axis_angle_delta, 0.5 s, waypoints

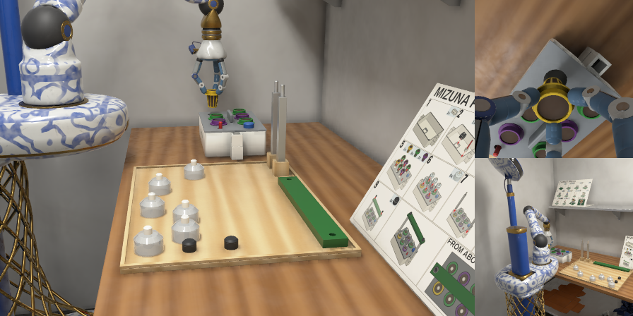R 473 289 158, 0 1 -100, 99 12 0, 35, tips 0 -25 146, 21 13 147, -23 13 146. Base. Camera 315 -1283 394, 14 95 -28, 99 -15 0

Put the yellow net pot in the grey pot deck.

position: 0.4 0.1 -3.7; rotation: -0.94 -0.33 0.02 2.0; gripper: 2.0; thumb: -0.1 1.0 -0.4; index: -1.4 -0.8 -0.7; middle: 1.5 -0.8 -0.7
base: 0.0 0.0 0.0
